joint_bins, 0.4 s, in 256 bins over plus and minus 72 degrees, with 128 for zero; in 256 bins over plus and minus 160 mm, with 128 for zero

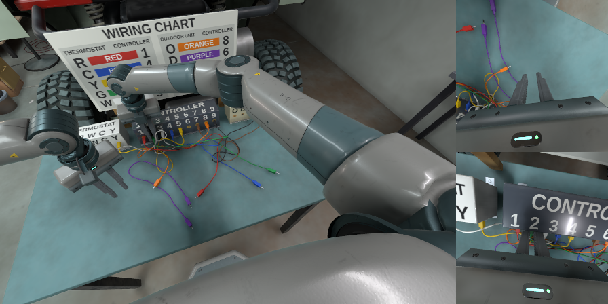R joints 80 -4 -95 58 -98 81 -117, 682 106 46, 3 0 -100, 0 -100 0, 11. L joints 85 49 -98 130 -100 83 112, 458 216 97, 0 0 -100, -50 87 0, 25. Torso joints 719. Base. Camera 125 -20 633, 55 -19 -82, -32 -95 0

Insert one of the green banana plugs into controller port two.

128 127 128 125 128 128 126 0 128 128 128 127 128 128 127 49 128 127 128 128
